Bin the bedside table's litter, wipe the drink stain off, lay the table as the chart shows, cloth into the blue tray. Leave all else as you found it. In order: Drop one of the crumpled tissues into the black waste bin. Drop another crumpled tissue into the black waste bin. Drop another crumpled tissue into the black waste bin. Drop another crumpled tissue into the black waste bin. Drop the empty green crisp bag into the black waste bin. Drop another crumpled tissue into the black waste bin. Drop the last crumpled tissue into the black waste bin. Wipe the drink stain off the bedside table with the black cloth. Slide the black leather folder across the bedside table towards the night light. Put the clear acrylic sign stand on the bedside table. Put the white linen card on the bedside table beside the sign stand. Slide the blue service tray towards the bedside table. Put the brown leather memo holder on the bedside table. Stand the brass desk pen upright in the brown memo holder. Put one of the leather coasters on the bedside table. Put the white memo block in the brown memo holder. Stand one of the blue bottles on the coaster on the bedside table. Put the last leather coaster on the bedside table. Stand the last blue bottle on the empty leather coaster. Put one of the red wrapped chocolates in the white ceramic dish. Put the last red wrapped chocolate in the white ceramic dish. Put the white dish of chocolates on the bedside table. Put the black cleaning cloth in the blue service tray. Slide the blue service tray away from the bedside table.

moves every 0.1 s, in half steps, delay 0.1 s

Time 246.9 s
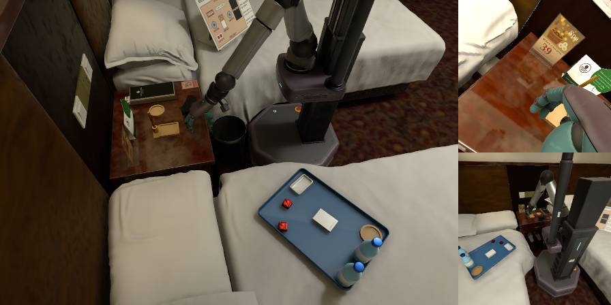C554 R470725449499600500404499474068t515506625i524588626m506589625r490540566l478539559e544606487

R617490410500482500500e565488480
R617494410500482498500e558492483
R617494408498480498500e554494484
R617496410498480498500e548496483
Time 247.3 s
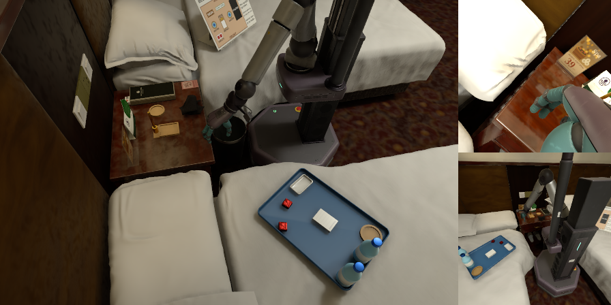C554 R489723434499600500407499464068t515506625i524588626m506589625r490540566l478539559e556603483

R619498409498480500500e544500482
R617502410500480500500e541504479
R617504408500480500500
R617506410500482498500
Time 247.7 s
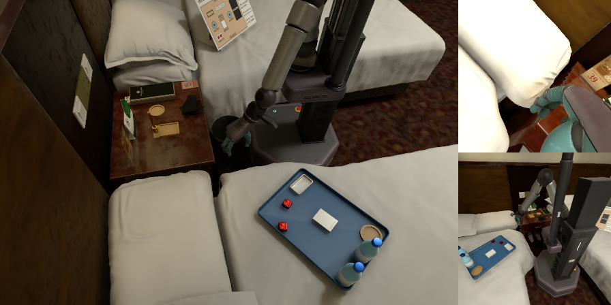C554 R509723419499600499411499454068t515506625i524588626m506589625r490540566l478539559e564603480

R617506410500482498500
R617508410500484498500
R617510408498482500500
R617514410498484500500
